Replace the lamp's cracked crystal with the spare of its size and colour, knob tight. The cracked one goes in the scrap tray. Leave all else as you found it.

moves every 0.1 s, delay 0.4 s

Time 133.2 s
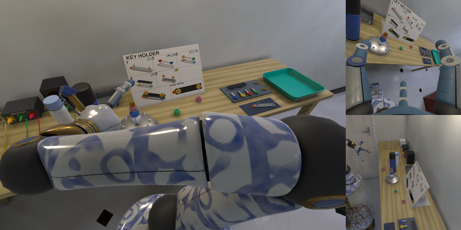C545 R467577335515545588598483492142t500418647i571541647m429541647e538538276

hold
B502496500
B506486500
B512472500
B517459500
B521450501
B523446501
B524446501
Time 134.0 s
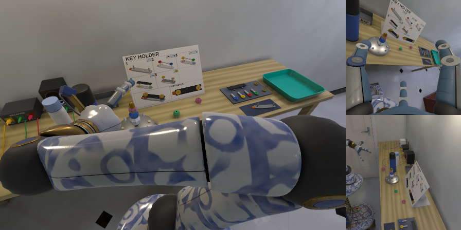C545 R467577335515545588598483492142t500418647i571541647m429541647e538538277

B522449500
B519457500
B514468500
B508482500
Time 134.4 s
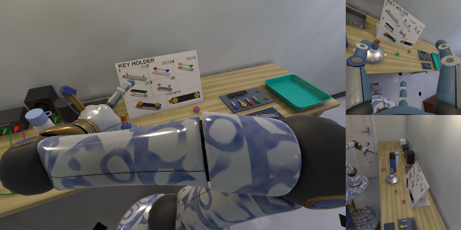C545 R467577335515545588598483492142t500418647i571541647m429541647e537539273

hold
hold
hold
hold
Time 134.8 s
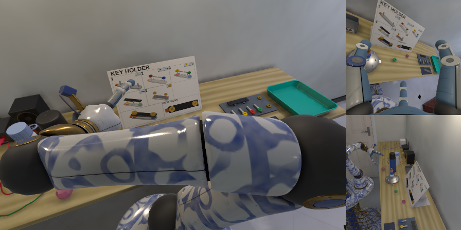C545 R467577335515545588598483492142t500418647i571541647m429541647e538539275

hold
hold
R497499508503501502500t500502500i498499500m502499500
R494498519506501505500t500508500i494496500m507496500
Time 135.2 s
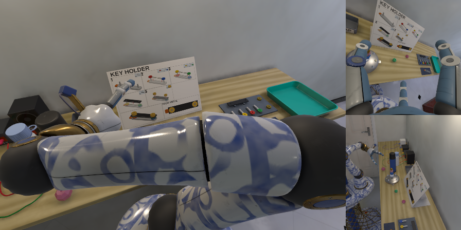C545 R467577335515545588598483492142t500418647i571541647m429541647e538538276

R490496531509501508500t500512500i490494500m510494500
R488495540512501511500t500511500i491495500m509495500
R485496546514499512500t500508500i491495500m509495500
R483498550514496512500t500506500i491495500m509495500
